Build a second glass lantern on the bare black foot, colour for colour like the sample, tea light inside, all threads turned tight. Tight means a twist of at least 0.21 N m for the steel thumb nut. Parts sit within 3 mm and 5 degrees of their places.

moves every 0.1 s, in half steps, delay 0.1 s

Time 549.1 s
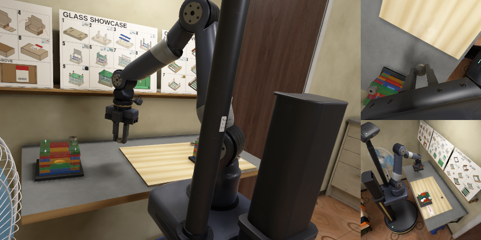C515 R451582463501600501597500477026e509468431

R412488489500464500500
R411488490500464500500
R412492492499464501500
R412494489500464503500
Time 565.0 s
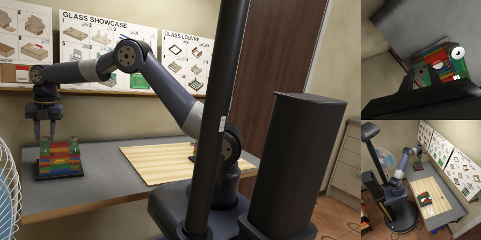C515 R387588457500600500594500533036e465501434

R501498499500502500481
hold
hold
hold
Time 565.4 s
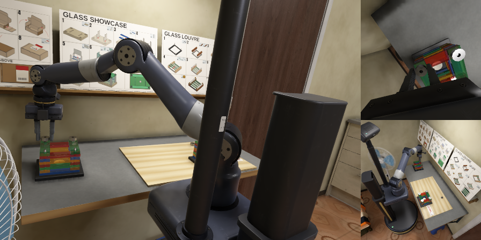C515 R387588456500600500594499533029e465502434

R503498500499502501500
R503498500499536501500
R503498500500580500500
R503498500499604501500
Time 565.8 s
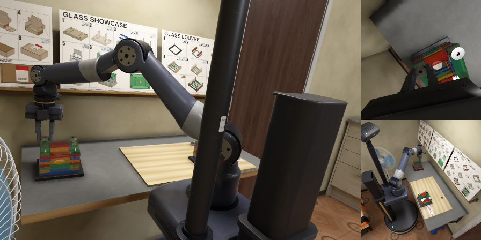C515 R387588456500600500599500514028e465502434

R501498499499608501500
R501498499500610500500
R501498499499610501500
R501498499499610501500
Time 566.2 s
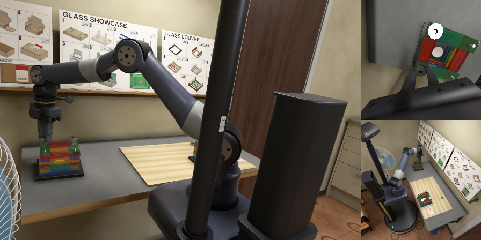C515 R387588456501600500577500436028e465502435

R503498500499608501500
R501498501499608501500
R501498501499610501500
R500498500499610501500
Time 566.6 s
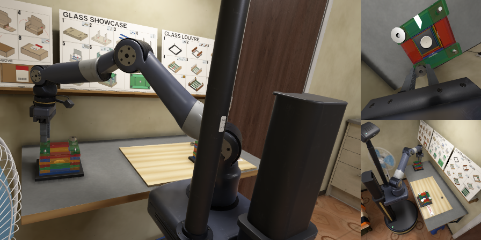C515 R387588456500600500516500401028e465501435

R500498500499610501500
R500498500499608501500
R500498500499608501500
R501498501499608501500
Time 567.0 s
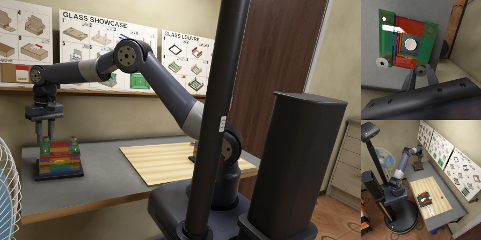C515 R387588456501600500430501429028e464502434

R501498501499610501500
R501498501500608503500
R501498501500610503500
R501498501500610503500
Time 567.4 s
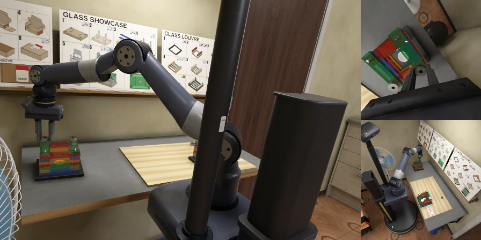C515 R387588456501600500400501493028e464502434

R501498501500610503500
R501498501500608503500
R501498501500608503500
R503498500500608503500
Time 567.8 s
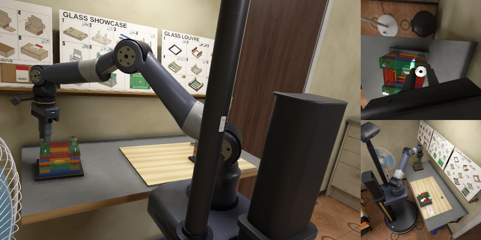C515 R387588456501600500435501576028e464502435

R503498500501606501500
R503498500500572500500
hold
R503498500500504500500
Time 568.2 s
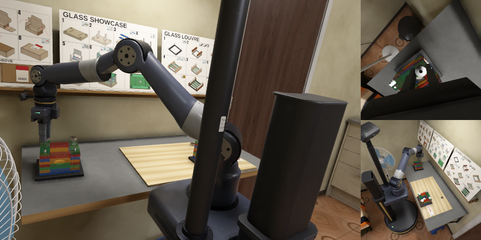C515 R387588456500600500491500600028e465502435

hold
R503498500500500500510
R503498500500500500508
hold
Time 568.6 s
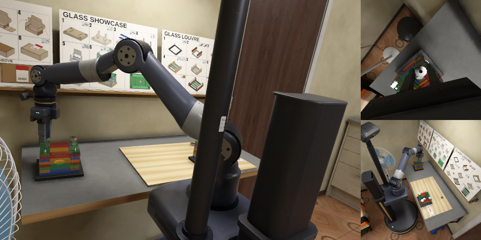C515 R387588456500600500493500600038e465502435

hold
R501498499500498500500
R501498499500464500500
R503498500500418500500
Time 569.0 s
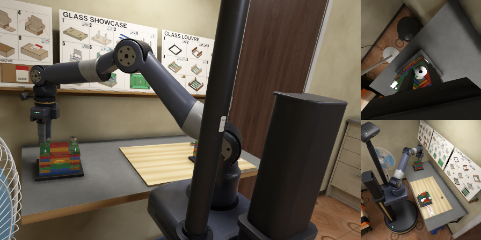C515 R387588456500600500482500598036e464502435

R503498500501396501500
R503498500501392501500
R503498500500390500500
R503498500501390499500
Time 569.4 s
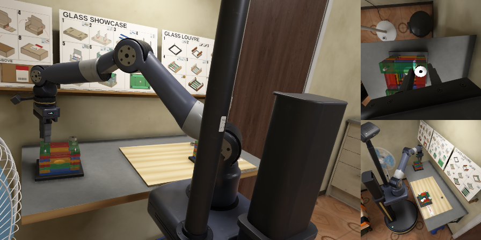C515 R387588456500600500416500554036e465502435

R503498500501392499500
R501498499500390500500
R503498500500392500500
R503498500500392500500
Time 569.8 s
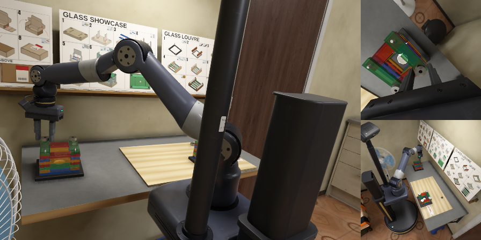C515 R387588456500600500403500475036e465502435

R503496500500392500500
R503498500500392500500
R503498500501392501500
R503498500501392501500
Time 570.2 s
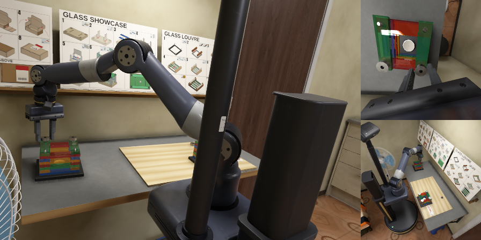C515 R387588456500600500444500417036e465502435

R503496500501390499500
R501498499501392499500
R501498499500392500500
R503498500500390500500
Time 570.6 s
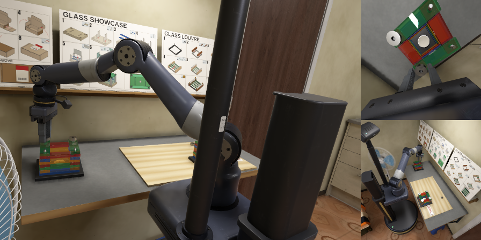C515 R387588456500600500523500403036e465502435

R503498500501392501500
R503498500501390501500
R503498500501390499500
R503498500501392499500
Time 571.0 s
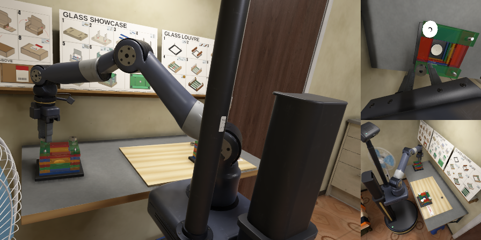C515 R387588457500600500592500461036e465502435

R501498499500390500500
R503496500501394501500
R503498500501430501500
R503498500500472500500
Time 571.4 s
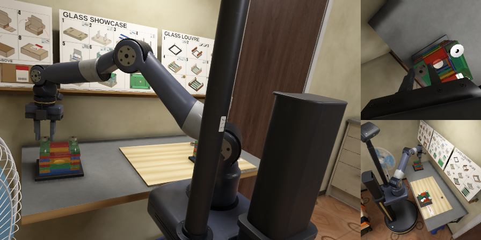C515 R387588456500600500595500531036e465501435

hold
R503498500500500500481
hold
hold
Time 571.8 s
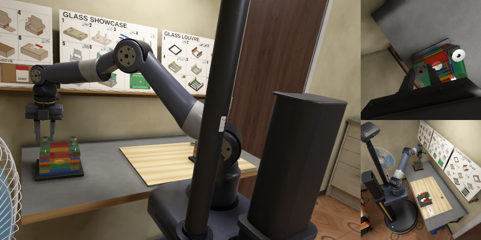C515 R387588456500600500594500533027e465502435

hold
R501498499500504500500
R501498499499538501500
R501498499499580501500
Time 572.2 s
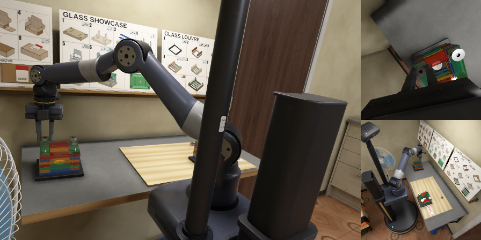C515 R387588456500600500598500522026e465502435

R501498499499602501500
R501498499499608501500
R501498499499610501500
R501498499499608501500
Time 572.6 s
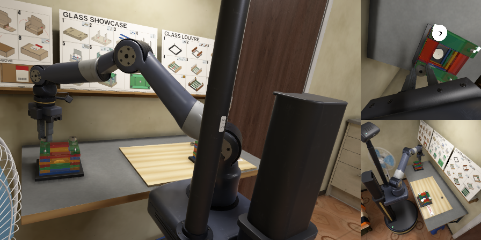C515 R387588456501600500583499445026e464502435

R501498499499608501500
R500498500500610503500
R500498500500608503500
R500498500500608503500
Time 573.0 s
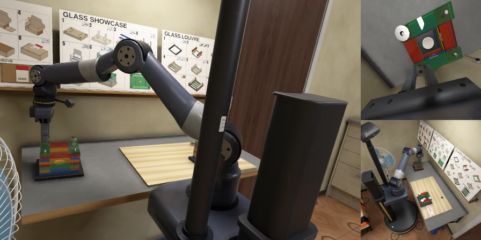C515 R387588456501600500526500403026e464502435

R500498500500608503500
R500498500500610503500
R500498500500608503500
R500498500500608503500
